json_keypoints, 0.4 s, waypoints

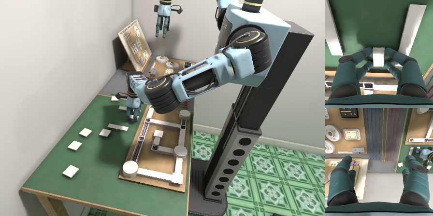R 390 -265 361, 0 0 -100, 0 100 0, 112, tips 19 -66 131, 19 66 131, -19 66 131, -19 -66 131. L 454 65 15, 1 0 -100, 3 -100 0, 24, tips 18 20 131, 19 -21 131, -19 -22 131, -19 21 131. Base. Camera 261 776 658, 6 -79 -62, -98 -15 10
{"right": {"points": [390.1, -265.4, 480.6, 389.9, -331.1, 360.5, 390.0, -199.4, 360.7], "thumb": [18.6, -65.9, 131.2], "index": [18.6, 65.7, 131.2], "middle": [-18.6, 65.7, 131.2], "ring": [-18.6, -65.7, 131.2]}, "left": {"points": [453.0, 64.5, 134.6, 454.4, 42.6, 14.6, 452.9, 87.0, 14.7], "thumb": [18.2, 19.8, 130.9], "index": [18.6, -20.8, 131.1], "middle": [-18.6, -21.7, 130.8], "ring": [-18.6, 20.9, 130.6]}, "base": [0.0, 0.0, 0.000]}

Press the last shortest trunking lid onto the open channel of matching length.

{"right": {"points": [390.7, -265.4, 480.5, 390.5, -331.2, 360.4, 390.6, -199.5, 360.5]}, "left": {"points": [453.1, 64.8, 132.8, 454.0, 51.3, 12.8, 453.1, 78.9, 12.8], "thumb": [18.2, 13.5, 129.1], "index": [18.6, -10.2, 128.4], "middle": [-18.6, -11.3, 128.0], "ring": [-18.6, 11.1, 128.8]}, "base": [-0.1, 0.1, 0.000]}
